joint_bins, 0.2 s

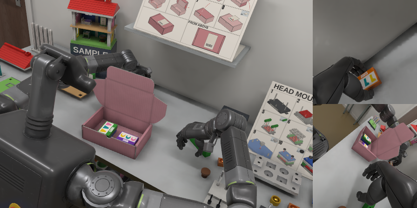R joints 119 77 -85 106 123 -77 -60, 475 -310 88, 18 -1 -98, 6 100 0, 46, tips 15 17 124, 21 78 126, 4 78 126, -13 78 122, -27 80 109. L joints 114 5 -107 33 86 -48 33, 827 97 19, 11 -1 -99, -99 4 -11, 55, tips 15 -11 125, 21 -81 125, 4 -82 125, -12 -80 122, -28 -80 109. Torso joints 105. Base. Camera -273 -490 793, 75 33 -58, 49 -86 13

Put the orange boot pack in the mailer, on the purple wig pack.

128 128 128 128 128 128 128 122 128 128 128 128 128 128 128 128 128 128 128 128 128 128 128 128 128 128 128 128 128 128 124 128 126 128 128 131 128 128 131 128 128 130 128 128 131 128 128 128 128 128
